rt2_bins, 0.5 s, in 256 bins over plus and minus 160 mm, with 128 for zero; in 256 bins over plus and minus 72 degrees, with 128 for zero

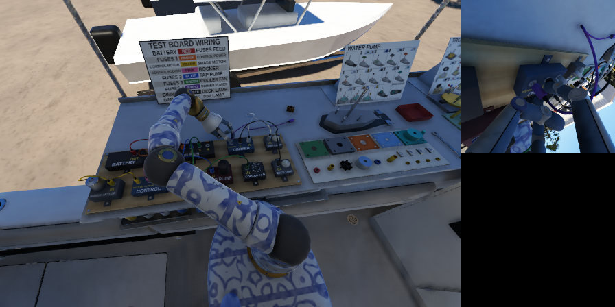R 496 77 69, -27 -63 -73, -13 -73 68, 27, tips 0 28 102, 17 10 147, -15 9 146. Base. Head -8 55. Camera 12 141 650, 57 -8 -82, -14 -99 0

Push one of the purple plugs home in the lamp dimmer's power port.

0 129 128 140 142 113 126 203 128 128 128 128 128 128 127 128 128 128 128 128 128 128
